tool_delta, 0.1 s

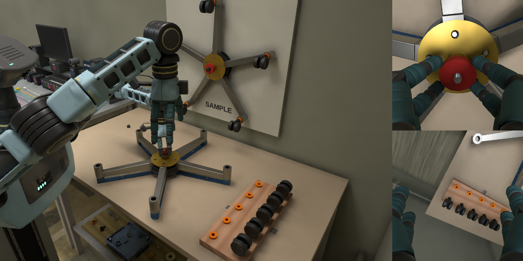R -75 317 628, 0 100 0, 15 0 99, 112, tips 19 -66 131, 19 66 131, -19 66 131, -19 -66 131. L -140 609 986, 0 100 0, -18 0 98, 34, tips 19 24 131, 19 -25 131, -19 -25 131, -19 24 131. Base. Camera 715, -1 46 89, 100 1 0

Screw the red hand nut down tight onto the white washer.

R500500500 L500500500500500494496t500499500i500504500m500503500r500495500 B500500500
